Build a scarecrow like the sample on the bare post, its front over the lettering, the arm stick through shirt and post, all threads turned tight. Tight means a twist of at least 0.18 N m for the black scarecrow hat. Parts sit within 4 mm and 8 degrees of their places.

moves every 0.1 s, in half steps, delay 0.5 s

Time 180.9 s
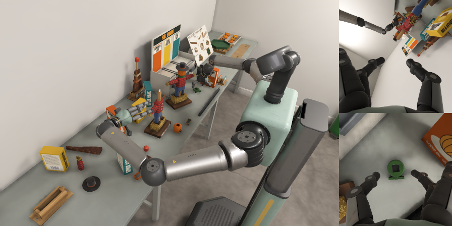C540 R572761660484591539593500538072t500454645i523603629m500544646r477600631e636673584 L464690490551510586424552539049t500534645i523397629m500467646r477398629e494674378

hold
hold
R502500496
R502502496
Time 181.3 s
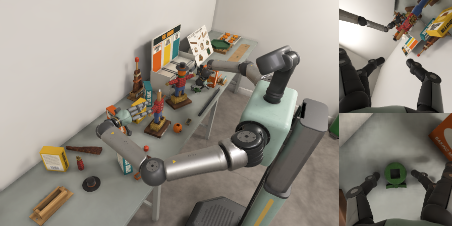C540 R571768662484591539593500538072t500454645i523603629m500544646r477600631e632676584 L464690491551510586424552539049t500534645i523397629m500467646r477398629e494674378

R501504497
R501506497
hold
R501504497t500502500m500498500r500502498
Rt500505500m500494500
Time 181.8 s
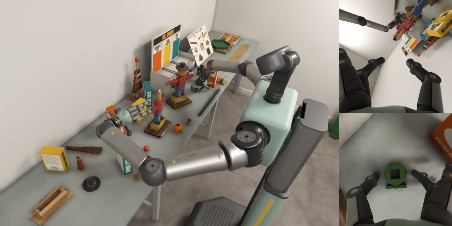C540 R571769662484590540593500538072t500454645i523603629m500544646r477600631e632676584 L464690490551510586424552539049t500534645i523397629m500467646r477398629e494674378

Rt500508500m500491500
Rt500512500m500488500
Rt500512500m500488500
R503506498t500504500i500499501m500494500
Rt500514498i500495504m500480496r500500499
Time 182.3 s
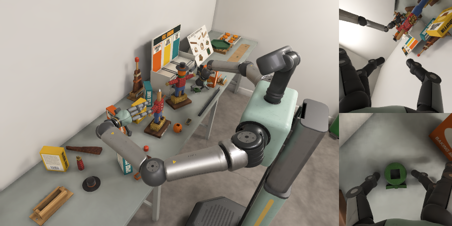C540 R571769662484590540593500538070t500455645i523603629m500543646r477600632e632676584 L464690490551510586424552539049t500534645i523397629m500467646r477398629e493674378

Rt500524494i500494505m500467489r500497502
R505504497t500527492i500494505m500465487r500494504
Rt500529492i500494505m500466487r500495504
Ri500494505r500497502
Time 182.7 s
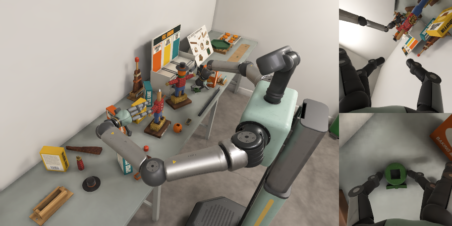C540 R570769662484590540593500538053t500462645i523602629m500533646r477600632e632676584 L464690490551510586424552539049t500534645i523397629m500467646r477398629e493674378

Rt500527493i500493505r500498501
Rt500526493i500493504m500467488r500497502
R503500498500500500500t500525493i500494504m500468488r500495503 Lt500502500m500498500
R507484492496494505500t500525494i500494504m500468489r500494504 Lt500506500m500494500
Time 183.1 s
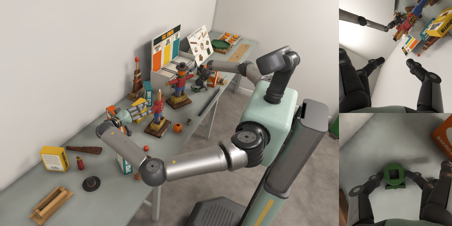C540 R570769662484590539593500538047t500464644i523595635m500529645r477592638e632676584 L464690490551510586424552539049t500534645i523397629m500467646r477398629e494674378

R506462478492488509500i500493504m500469489r500495503 Lt500509500m500491500
R506440446490482515500t500524494i500496502r500496503 Lt500511500m500489500
R505430414487478517500t500523494 Lt500509500
R503424394487478514500i500498501m500469489
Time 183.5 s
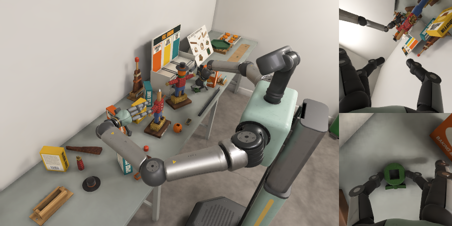C540 R571769661484590539593500538047t500465644i523588640m500529646r477591639e632676584 L464690490551510586424552539049t500534645i523397629m500467646r477398629e493674378

R497426391490480510500t500522494r500502498
R488428391493482508500
R483428392492484507500
R480428389494484506500
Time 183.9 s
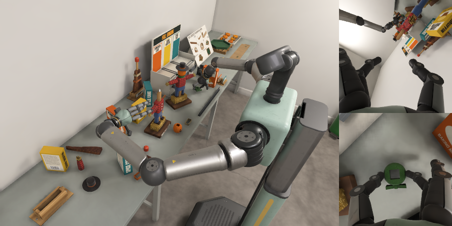C540 R572758651471591530587512548047t500465645i523583643m500530646r477586642e648669584 L464690491551510585424552539069t500544645i523397629m500457647r477398629e494674378

R475426390496484505500t500522495i500499500m500470490
R470428393497484502500
R464428394497486502500
R459430394498486501500i500498501
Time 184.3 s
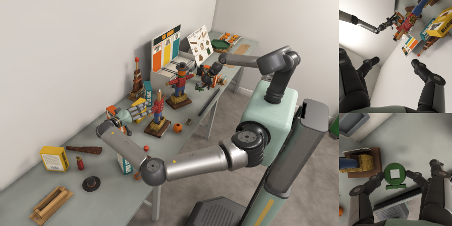C540 R569741625461590519578521560047t500465644i523581644m500530646r477584643e663662581 L464690490551510586424552539074t500547645i523397629m500455646r477398629e493674378

R455430394498486501500
R450432397500486500500t500521495m500471490
R445432400502486499500e423498524
R438434402502486499500e407484524 Le499498505
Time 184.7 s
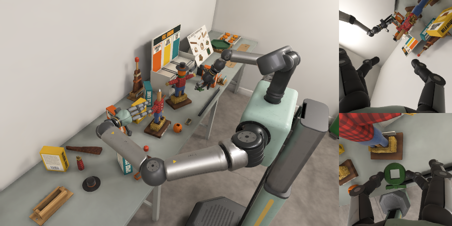C540 R563726602457589514570523567047t500465645i523580644m500530646r477583643e667659580 L464690490551510586424552539074t500547645i523397629m500455646r477398629e493674378

R435436404501486497500e397464518 Le498500504
R431438408504486495500e389442511
R425438411507488496500e384422500
R418442414507488496500e379416487
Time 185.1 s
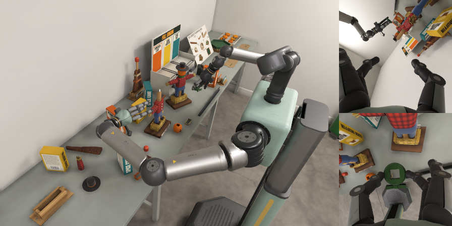C540 R554713583456589511564523573047t500465645i523578645m500530646r477583643e656659583 L464690490551510586424552539074t500547645i523397629m500455646r477398629e493674378

R414446420507486496500e385404469
R407450427510486494500e386390451
R402454434515486494500e385386430
R408466449518488494500e397402421
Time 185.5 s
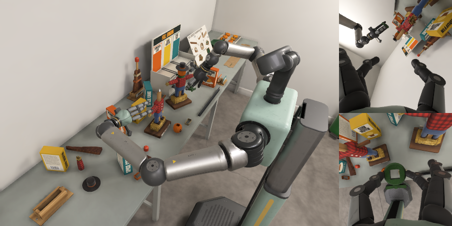C540 R538700562457590509557519580047t500465645i523578645m500530646r477583643e633647585 L464690490551510586424552539074t500547645i523397629m500455646r477398629e493674378

R423478466518490494500e415426425
R456488484511494496500e449460451
R489496497
hold
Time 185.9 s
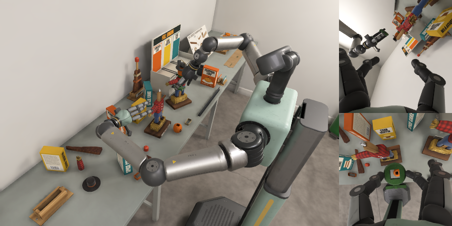C540 R515689545461591514548508587047t500465645i523578645m500530646r477583643e609624575 L464690490551510586424552539074t500547645i523397629m500455646r477398629e494674378

R506498503499500503500
hold
hold
hold
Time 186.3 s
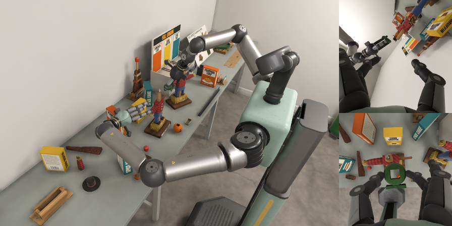C540 R507687542463591519545500589047t500465645i523578645m500530646r477583643e597614564 L464690490551510586424552539074t500547645i523397629m500455646r477398629e494674378

hold
hold
hold
R504500502
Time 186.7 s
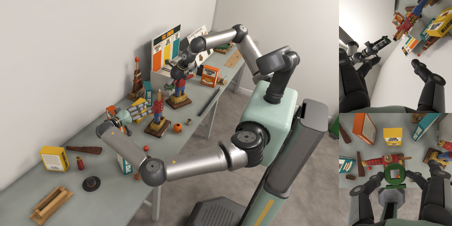C540 R507686542462591519545501589047t500465645i523578645m500530646r477583643e598614564 L464690490551510586424552539074t500547645i523397629m500455646r477398629e494674378

R505502504 L505498501
hold
hold
hold
R472496500e478486478
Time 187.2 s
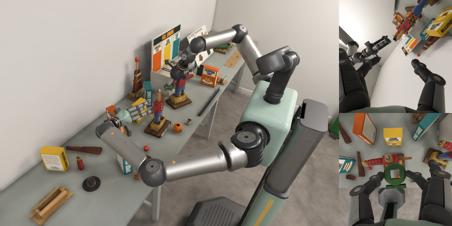C540 R507687542462591519545501589047t500465645i523578645m500530646r477583643e598614564 L464690490551510586424552539074t500547645i523397629m500455646r477398629e494674378

R443498501e458484464
R441508502501500502500e455498471
R457520502
R479526500499500503500
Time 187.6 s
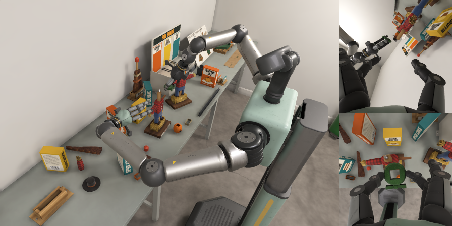C540 R507687543462591518545501589047t500465645i523578645m500530646r477583643e598614565 L464690490551510586424552539074t500547645i523397629m500455646r477398629e494674378

R498528501
R505528501
R504528500
R503534501
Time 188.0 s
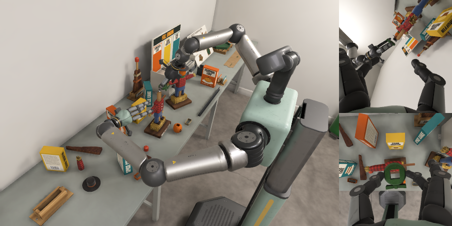C540 R497688543462591519545501589047t500465645i523578645m500530646r477583643e590613559 L464690490551510586424552539074t500547645i523397629m500455646r477398629e494674378

R502540499
R503550501
R504554500t500520495m500475491e485538511
R505550501t500512498i500499500m500488498
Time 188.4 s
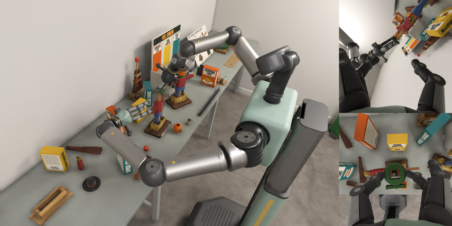C540 R495695543461590518545501589047t500465645i523578645m500530646r477583643e589616560 L465690490551510586424552539074t500547645i523397629m500455646r477398629e494674378

R503540501t500508499m500493500
R504526502t500505500m500495500
Rt500502501i500501499m500496500
Rt500499501i500504498m500498499r500507496
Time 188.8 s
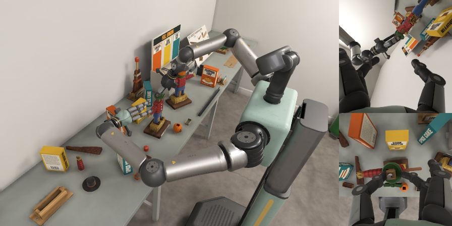C540 R495705543461590518545501589026t500474643i523578645m500518643r477583643e587621562 L465690490551510586424552539074t500547645i523397629m500455646r477398629e494674378

Rt500498502i500508496m500499500r500509494
R506520506t500498501i500506497m500500499r500507495
R506508506t500499500i500499500m500499500r500499500
R506496506i500495503m500501500r500496502
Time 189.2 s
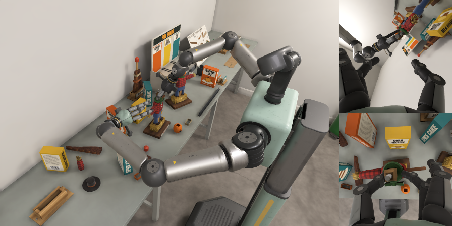C540 R495707542459590518545503589027t500476643i523577645m500521646r477583643e587624563 L465690490551510586424551539074t500547645i523397629m500455646r477398629e494674378

R505494504
R505490501m500502500 L505496501499500503500
R512468497t500499500m500502500 L511498503497504523500
R519442493t500497500i500504498m500505500r500508495 L520502507493506543500
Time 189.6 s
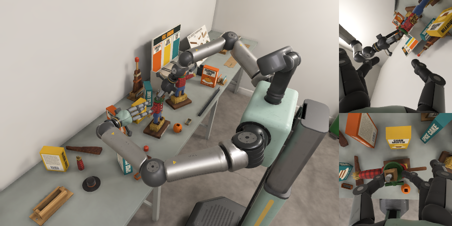C540 R495708542460590517545503589027t500476643i523583642m500521645r477587641e587624563 L465690490551510586424552539074t500547645i523397629m500455646r477398629e493674378

R523424500t500491501i500511494m500509501r500513492 L535508517492512558500
R522414510t500486502i500514492m500512501r500518488 L548520523491518568500
R510404538t500486502i500514492m500513501r500515490 L558532531492522570500
R497402567t500491501i500513491r500515488 L564540535494524569500
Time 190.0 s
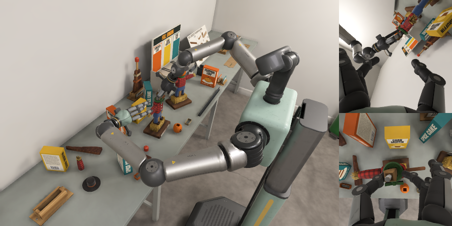C540 R495706543461590518545502589030t500474643i523578645m500522646r477579646e587622562 L464690491551511585423550539074t500547645i523397629m500455646r477398629e493672378

R489402580t500496500i500511492e520456479 L571546539495528568500
R487404586t500499500i500505495r500507494e510452469 L575548542494532566500
R486402584i500504497r500506495e498464469 L580552542495534563500
R487406581i500504496r500506495 L581554541496536565500
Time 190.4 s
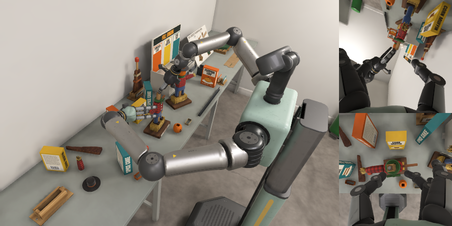C540 R499687546461590518545501589053t500463645i523591638m500533647r477591639e594614562 L474696495547542577413509548074t500547645i523397629m500455646r477398629e492661378

R491420568i500504496r500504496 L580556542497538562500
R495434551r500503497 L578556543497540559500
R498460529 L577556541497542559500
L576554539497544559500
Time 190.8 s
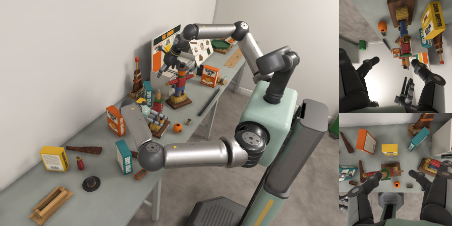C540 R496666564462591518545502589061t500459645i523598633m500538647r477597634e597605557 L489707504536566566431471567074t500547645i523397629m500455646r477398629e491654385

L571554539496544558500
L569554539496544558500
Ri500504496 L564552535496544558500e528482604
L558550531498546557500e534482598
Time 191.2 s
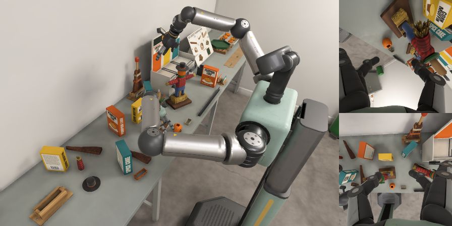C540 R494652575461591518545502589061t500459645i523598633m500539647r477601630e594602551 L503719513522580556467452581074t500547645i523397629m500455646r477398629e491650399

L551546528498546557500e538492594
L544544523498546557500e543498591
Ri500504497 L534538522497544555500
L526536517497544555500
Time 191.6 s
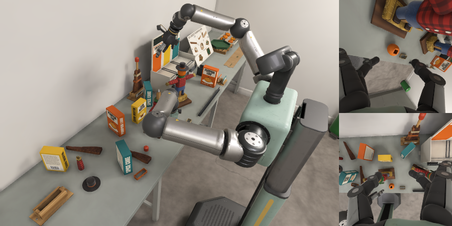C540 R494652576462591518545501589061t500459645i523597634m500539647r477602629e594602551 L519733522500587549524452585074t500547645i523397629m500455646r477398629e495646420

L517530513498542552500
Ri500504496 L508524507498534545500
L504512502499520526500
Ri500504497
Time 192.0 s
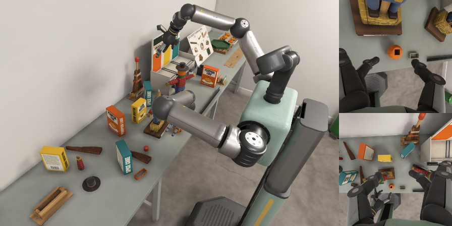C540 R494652576462591518545502589061t500459645i523597634m500539647r477602629e594602551 L528743529481584551567474569074t500547645i523397629m500455646r477398629e504644440

hold
L500500496500500500500
Ri500501499
hold
